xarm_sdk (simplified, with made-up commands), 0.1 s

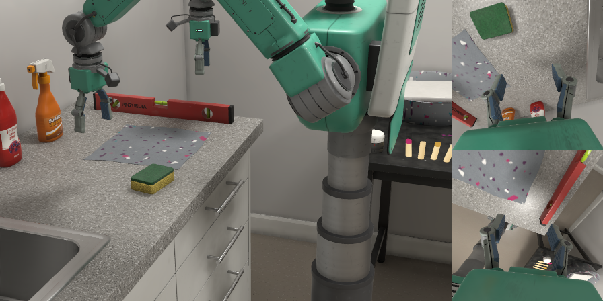R 434 -143 1099, 0 1 -100, 18 -98 -1, 76. L 537 278 1078, 0 -1 -100, 18 98 -1, 81. Base. Camera -242 1584 1628, 31 -87 -39, -94 -33 -2
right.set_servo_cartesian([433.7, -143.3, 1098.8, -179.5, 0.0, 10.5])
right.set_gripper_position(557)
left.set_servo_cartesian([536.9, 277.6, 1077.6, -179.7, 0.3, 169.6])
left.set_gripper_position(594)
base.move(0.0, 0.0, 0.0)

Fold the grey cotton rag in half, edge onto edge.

right.set_servo_cartesian([492.7, -135.8, 1078.1, -179.2, -1.0, 21.5])
right.set_gripper_position(264)
left.set_servo_cartesian([569.5, 237.9, 1062.7, -179.3, 1.2, 159.1])
left.set_gripper_position(301)
base.move(0.1, 0.0, 0.0)
